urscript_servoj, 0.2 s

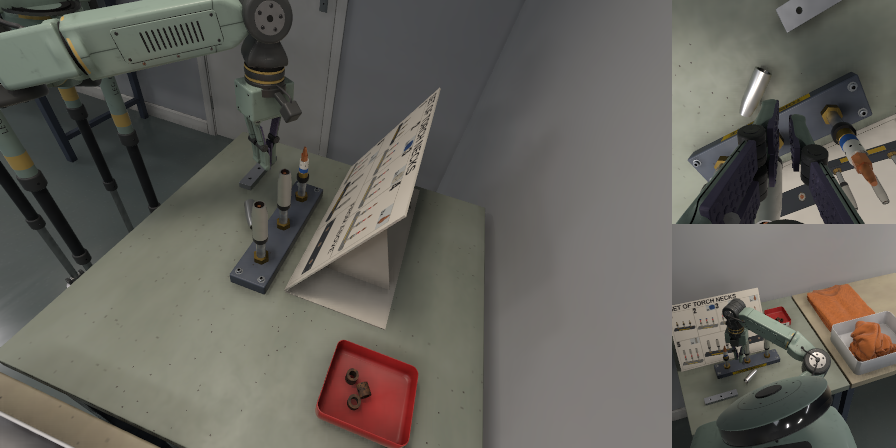R joints 44 108 -77 92 -71 102 70, 734 44 144, 0 0 -100, 31 95 0, 8. Torso joints 617. Base. Camera 1074 -384 526, -26 65 -71, 86 49 14
servoj([0.7718, 1.8821, -1.3357, 1.6120, -1.2407, 1.7805, 1.2274])
rq_move(237)
set_torso([0.617])
set_base([0.000, 0.000, 0.0000])

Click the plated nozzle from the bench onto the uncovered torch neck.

servoj([0.8376, 1.8449, -1.3874, 1.6737, -1.2749, 1.7170, 1.3639])
rq_move(167)
